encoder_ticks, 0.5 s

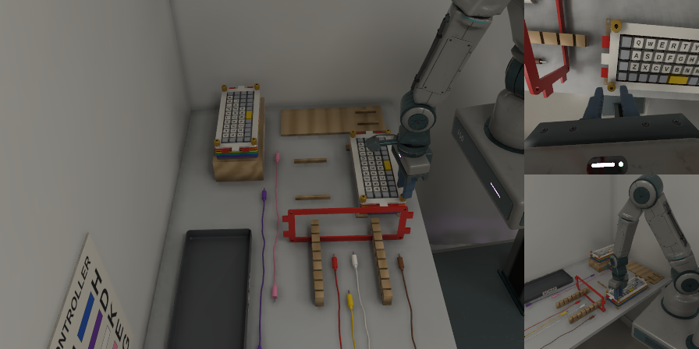R joints -33 25 -22 143 33 16 161, 358 71 81, 1 -1 -100, 1 -100 1, 27. Torso joints 553. Base. Camera 739 930 980, -4 -73 -68, -99 12 -7
1668,2336,1803,3674,2424,2225,3881,27,553,0,0,2048

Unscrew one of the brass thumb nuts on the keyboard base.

1709,2378,1848,3674,2519,2183,3788,27,552,0,0,2048
